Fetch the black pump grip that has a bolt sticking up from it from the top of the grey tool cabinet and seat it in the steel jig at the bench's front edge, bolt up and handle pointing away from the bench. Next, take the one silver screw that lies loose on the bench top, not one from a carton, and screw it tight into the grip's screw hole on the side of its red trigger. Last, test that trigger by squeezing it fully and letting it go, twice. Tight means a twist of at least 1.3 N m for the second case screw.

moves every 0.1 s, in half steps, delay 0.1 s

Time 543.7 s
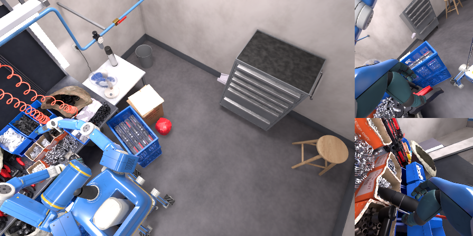C566 R230854386450583526420468449056t515511624i522582625m504583625e350803367 L308865315500600500438500421054t515488624i521419626m504418625e282745258

R547450484498502499500
R565452480497506498500
R580452475496508495500
R592450473494508494500
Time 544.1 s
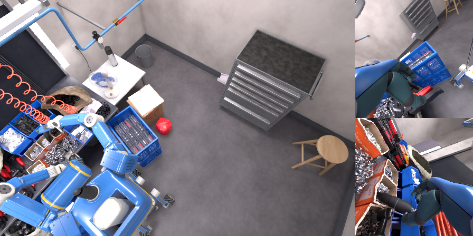C566 R240845383451583526419468451056t515511624i522582625m504583625e361786378 L308865315500600500438500421054t515488624i521419626m504418625e282745258

R595450473492508493500
R599450475492508493500
R597450474492508493500
R597450474492510493500
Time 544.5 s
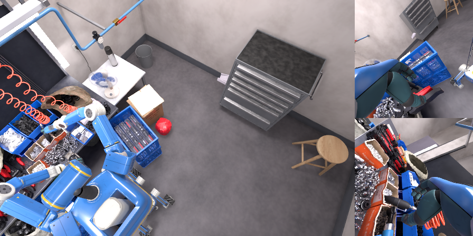C566 R262834378456586525415469459056t515511624i522582625m504583625e376753379 L308865315500600500438500421054t515488624i521419626m504418625e282745259

R597450474493510491500 L501498498
R597448474495508492500e563414468
R589452476495506492500
R557468482
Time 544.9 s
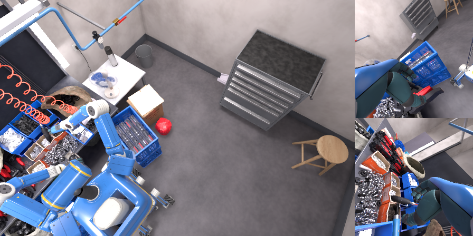C566 R281825374461589524411470466056t515511624i522582625m504583625e386739374 L308865315500600500438500421054t515488624i521419626m504418625e282745259

R519488491499502497500
R499498497
hold
hold
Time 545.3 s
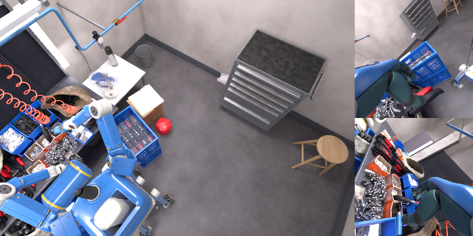C566 R288821372463590523410471468056t515511624i522582625m504583625e392733371 L308865315500600500438500421054t515488624i521419626m504418625e282745259

hold
hold
hold
R498498499
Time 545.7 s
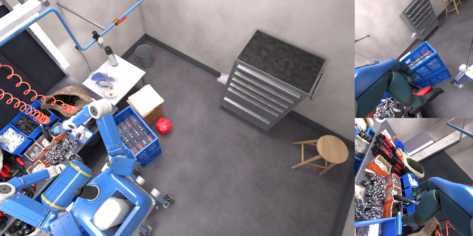C566 R288821372463590523410471468056t515511624i522582625m504583625e392733371 L308865315500600500438500421054t515488624i521419626m504418625e282745259

R497500498
R497498498
hold
hold
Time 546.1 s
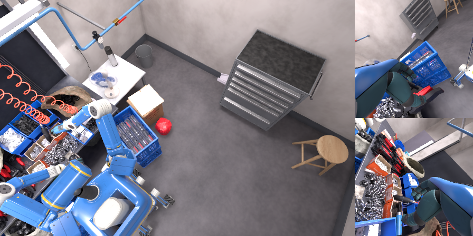C566 R287821372463590523410471468056t515511624i522582625m504583625e391733371 L308865315500600500438500421054t515488624i521419626m504418625e282745259

hold
L499526497t500498500i500502500m500502500
L498552496t500496500m500501500
L498560496t500499500i501500500
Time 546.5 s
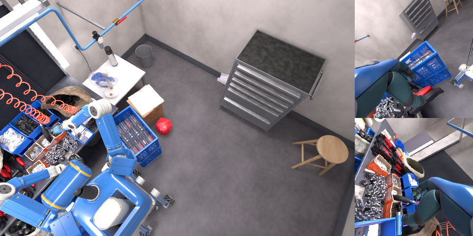C566 R287821372463590523410471468056t515511624i522582625m504583625e391733371 L308869315500600500438500421053t515487624i521419626m504419625e278752258

R499498497 L498554499t500495500i500503500m500502500
L499548497t500501500i500501500m500501500
L502538497t500501500
L501522498
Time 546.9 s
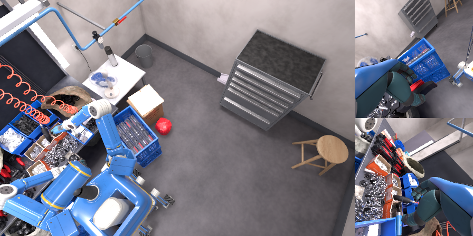C566 R287821372463590523410471468056t515511624i522582625m504583625e391733371 L307879315500600500438500421048t515484624i521421626m504421625e274761258

hold
hold
hold
hold
hold
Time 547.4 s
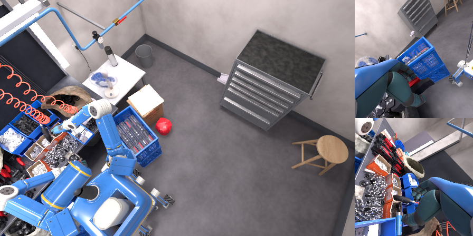C566 R287821372463590523410471468056t515511624i522582625m504583625e391733371 L307882315500600500438500421050t515486624i521421626m504421625e272765257

hold
L500498500
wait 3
Lt500498500i500502500m500501500
Lt500491499i500506499m500503499
Lt500497500i500502500m500501500
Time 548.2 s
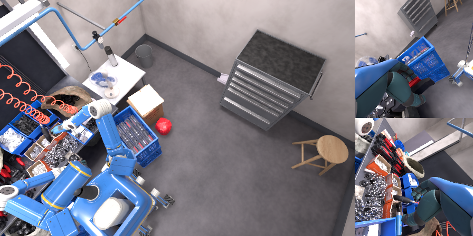C566 R287821372463590523410471468056t515511624i522582625m504583625e391733371 L307882315500600500438500421048t515485624i521422626m504421625e272765257

Lt500490499i500506499m500504499
Lt500500501i500500501m500500501
Lt500493499i500505499m500502500
Lt501486497i500510498m500505499
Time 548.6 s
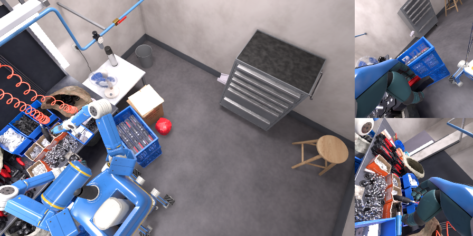C566 R287821372463590523410471468056t515511624i522582625m504583625e391733371 L307882315500600500438500421038t515478624i521426625m504423625e272765257

Lt500502500i500501500m500503500
Lt500504501i500498501m500504501
L500496496t500498500i500502500m500500501
Lt501485497i500509498m500504499
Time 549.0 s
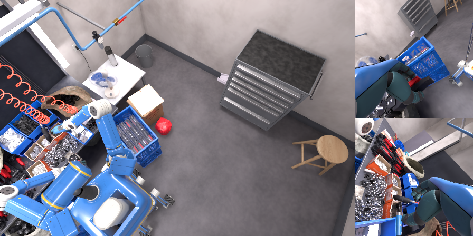C566 R287821372463590523410471468056t515511624i522582625m504583625e391733371 L307882315500600500438500421036t515478624i521428625m504427626e272765257

L499498495t502475493i499516496m500507497
L499498495t502474492i499517496m500509497
L497498494t502476492i499517495m500510497
Li500516495m500510497
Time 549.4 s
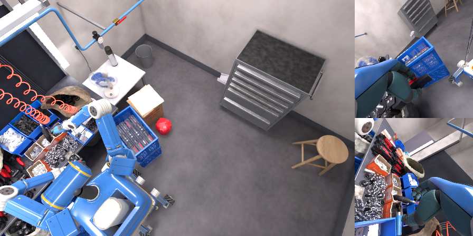C566 R287821372463590523410471468056t515511624i522582625m504583625e391733371 L307883314500600500438500421020t516467623i521435624m504430624e272765257

L499498495t501480493i500515495m500510497
Lt501479492i500515495m500510497
Lt501478492i499515495
hold
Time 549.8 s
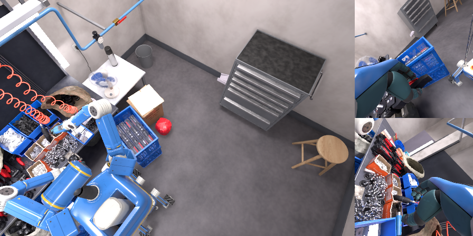C566 R287821372463590523410471468056t515511624i522582625m504583625e391733371 L306883314500600500438500421019t516468623i521436624m504431624e272765256

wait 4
L500496496
L499496495
L497496494
hold
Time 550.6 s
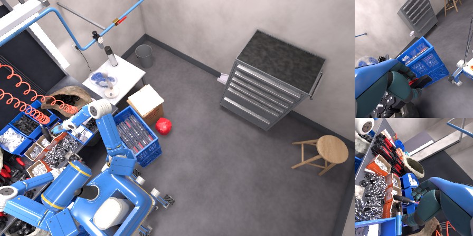C566 R287821372463590523410471468056t515511624i522582625m504583625e391733371 L306883314500600500438500421019t515468623i521436624m504431625e272765256

L499498495
L499498495
hold
hold
L501496498t502488497i500508498m500506499
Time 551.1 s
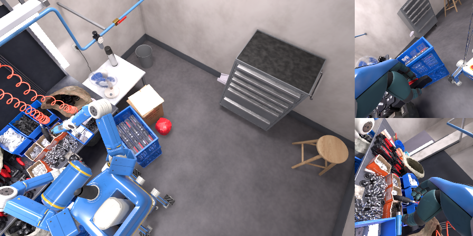C566 R287821372463590523410471468056t515511624i522582625m504583625e391733371 L306883313500600500438500421019t514468623i521436624m504430625e272765256

L503496502t500501500i500501500m500501500
L506498506t500502500i500498500m500498500
L506498506t500499499i500500499m500500499
L505498503t500498499i500501499m500499499
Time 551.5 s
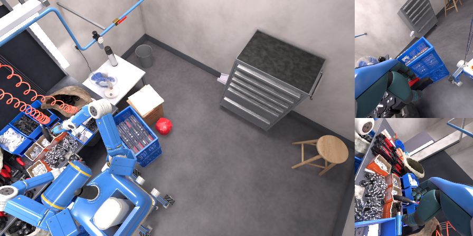C566 R287821372463590523410471468056t515511624i522582625m504583625e391733371 L307882314500600500438500421030t514474624i521431625m504427625e272765257

L503498502
L503498502t501506500i500495500m500493500
L504498500t501509500i500492500m500492500
L505498499t502511500i500490500
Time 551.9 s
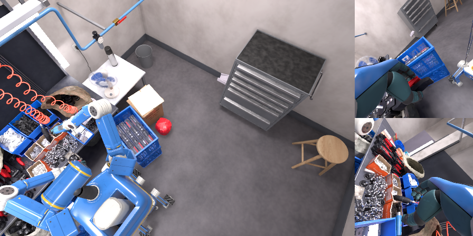C566 R287821372463590523410471468056t515511624i522582625m504583625e391733371 L307882315500600500438500421036t514477624i521428625m504423625e272765257

L506500494t501506500i500496500m500501500
L507500492t500502500
L508500491
hold
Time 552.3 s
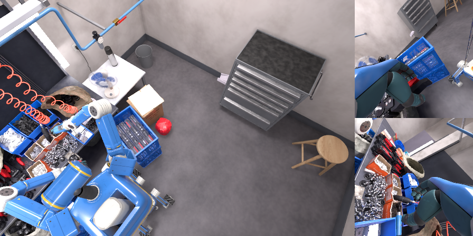C566 R287821372463590523410471468056t515511624i522582625m504583625e391733371 L308883314500600500438500421048t515485624i521422625m504422625e271766256

hold
hold
Lt500495500i500504500m500505500
hold
Li500504500
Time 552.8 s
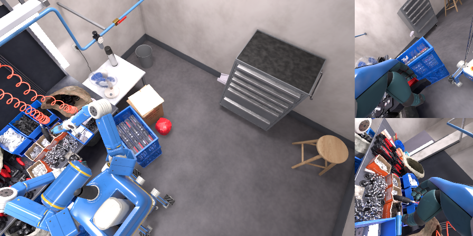C566 R287821372463590523410471468056t515511624i522582625m504583625e391733371 L308883314500600500438500421041t515481624i521425625m504426625e271767255

Lt500496500i500504500m500505500
hold
Lt500497500i500504500m500505500
Lt500502500i500503500m500499500
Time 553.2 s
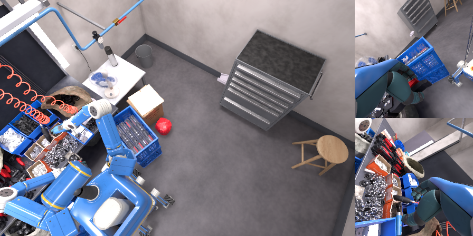C566 R287821372463590523410471468056t515511624i522582625m504583625e391733371 L308883314500600500438500421035t515479624i521428625m504429625e271767255

Li500503500m500499500
Li500503500
Li500503500
Li500503501
Li500503500
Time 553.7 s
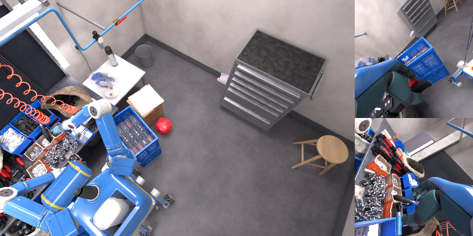C566 R287821372463590523410471468056t515511624i522582625m504583625e391733371 L308883314500600500438500421035t515480624i521433625m504428625e271767255

Lt501494499m500502499
Lt501483497i500508497m500506498
Lt502475494i499514495m501509497
hold
Lt501480495i499514496m500509498
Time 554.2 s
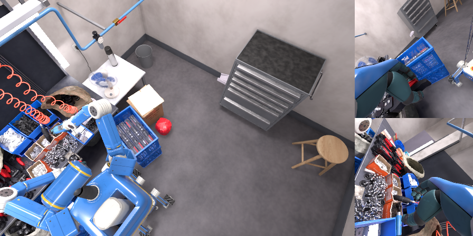C566 R287821372463590523410471468056t515511624i522582625m504583625e391733371 L308883314500600500438500421025t516474623i521436624m504431624e271767255

Lt501482495i500514496m500509498
Lt501482494i500514495m500510497
L500498496t501480493i500515495m500510497
L499498495t500479493m500511497
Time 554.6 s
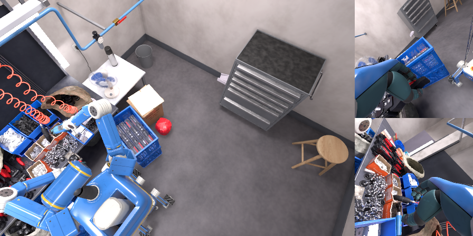C566 R287821372463590523410471468056t515511624i522582625m504583625e391733371 L308883314500600500438500421018t516470623i521440624m504434624e271767255

L497498494t501478492i499515495
L497496494t501477491
Lt501476491
L499498495
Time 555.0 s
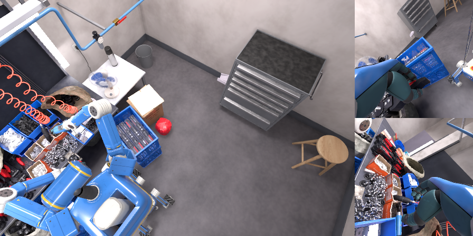C566 R287821372463590523410471468056t515511624i522582625m504583625e391733371 L308883313500600500438500421017t515470623i520440625m503435625e271767254

hold
hold
hold
L501498498t501488496i500508497m501506498
L503498499t501500500i500501500m500501500
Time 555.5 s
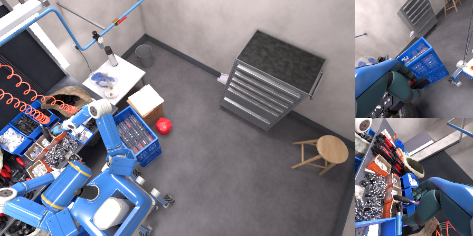C566 R287821372463590523410471468056t515511624i522582625m504583625e391733371 L308883313500600500438500421017t515470623i520441625m503434625e271767254

L503498502t500502500i500498500m500498500
L503498502t500499500i500499500m500499500
L503498502t500499499i500500499m500499499
L503498502
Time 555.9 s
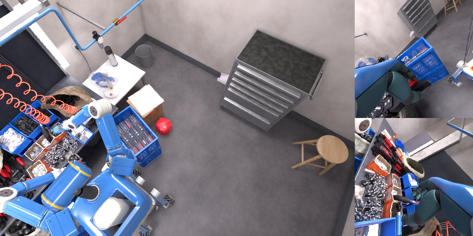C566 R287821372463590523410471468056t515511624i522582625m504583625e391733371 L308883314500600500438500421028t514476624i521435626m504431626e271767255

Lt501505499i500491499m500492499
Lt501505500i500489500m500492500
Lt501505500i500489500m500492500
Lt500505500i500493500
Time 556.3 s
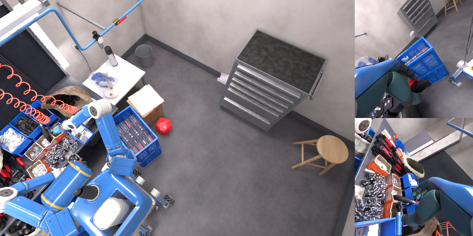C566 R287821372463590523410471468056t515511624i522582625m504583625e391733371 L308883314500600500438500421041t515481624i521426625m504424625e271767255

Lt500503500i500497500m500499500
L501492498t500506500i500495500m500496500
L501472498t500507500i500494500m500495500
L501448498
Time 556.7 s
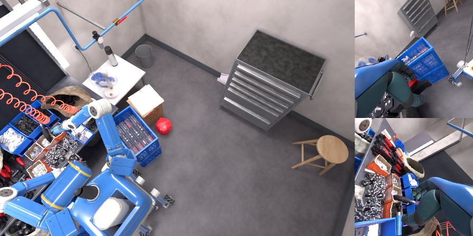C566 R287821372463590523410471468056t515511624i522582625m504583625e391733371 L308882314500600500438500421051t515486624i521420625m504420625e271767255

L501436498
L501436498500498500500t500504500i500496500m501496500
L495440497500486500500t500505500i500495500m501494500
L489440498500476500500i500495500
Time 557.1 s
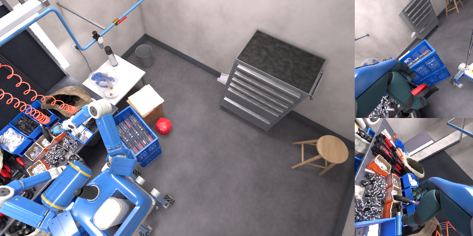C566 R287821372463590523410471468056t515511624i522582625m504583625e391733371 L308868314500600500442500419064t515493624i521414625m504414625e276751253

L485442498500470500500m500497500
L485442498500466500500
L484444495500466500500e479508422
L484444495500466500500e483508427
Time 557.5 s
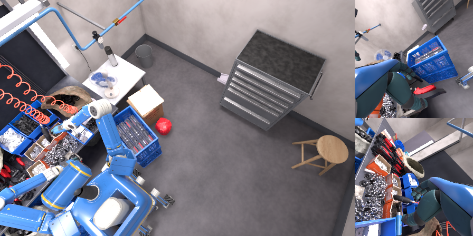C566 R287821372463590523410471468056t515511624i522582625m504583625e391733371 L304856314500600500462500407069t515495624i521411625m504411625e273749238

L483444497500466500500e490504438
L484442500500466500500e499496451
L484442500500468500500
L485448498500470500500
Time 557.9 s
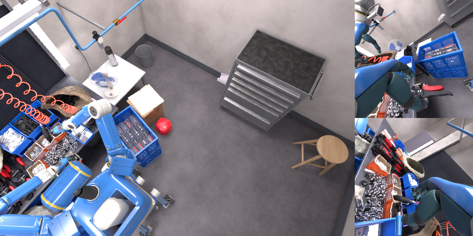C566 R287821372463590523410471468056t515511624i522582625m504583625e391733371 L301846314500600500483500401069t515495624i521411625m504411625e272749229

L492464498500480500500
hold
hold
hold
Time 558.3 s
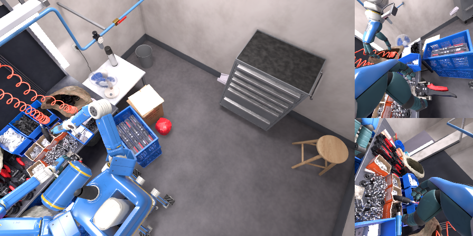C566 R287821372463590523410471468056t515511624i522582625m504583625e391733371 L299840314500600500495500400069t515495624i521411625m504411625e273747224

hold
hold
L503500499
hold
hold
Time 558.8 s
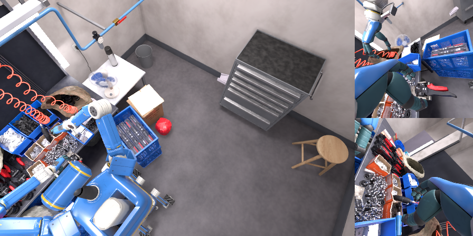C566 R287821372463590523410471468056t515511624i522582625m504583625e391733371 L299841314500600500495500400069t515495624i521411625m504411625e273747224

hold
hold
hold
hold
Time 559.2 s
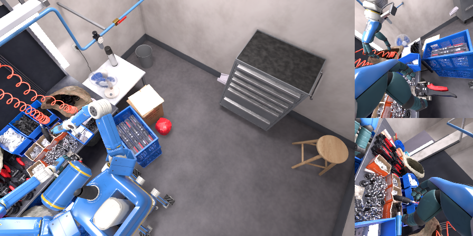C566 R287821372463590523410471468056t515511624i522582625m504583625e391733371 L299841314500600500495500400069t515495624i521411625m504411625e273747224

hold
hold
hold
hold
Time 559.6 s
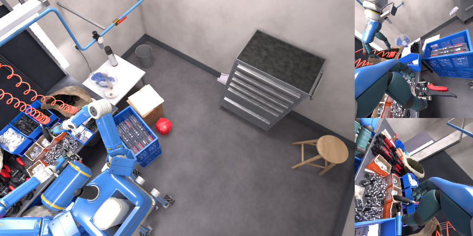C566 R287821372463590523410471468056t515511624i522582625m504583625e391733371 L299841314500600500495500400069t515495624i521411625m504411625e273747224

done
